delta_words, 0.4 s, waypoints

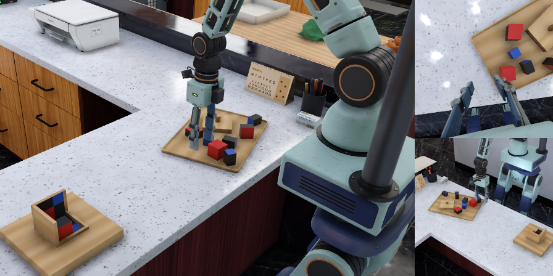R 31 691 1142, 0 100 -1, 57 1 82, 58. Base. Camera 793, 4 52 86, 100 -7 0

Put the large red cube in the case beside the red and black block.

R right 51 down 6 away 58 cw 8 B500500500
